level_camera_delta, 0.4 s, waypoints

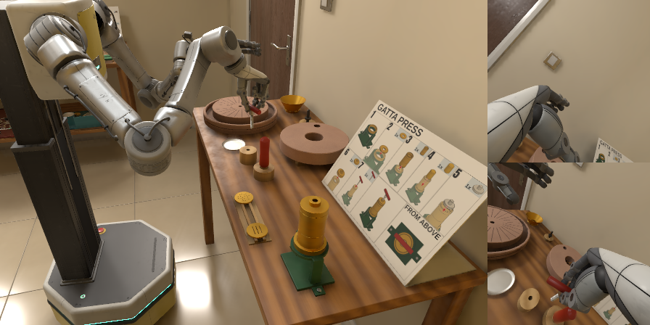R 25 425 1027, 0 100 0, 87 0 49, 10, tips 16 36 135, 26 61 136, 6 63 135, -11 45 61. L 2 317 1218, 68 14 -72, -73 28 -63, 104, tips 9 10 133, 25 -112 135, 6 -113 135, -11 -113 131. Base. Camera 646, 0 52 85, 100 0 0

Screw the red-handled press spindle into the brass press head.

R523467409500505500490t501522492i498488495m500491495r500500499 L500500499500500500500 B500500500
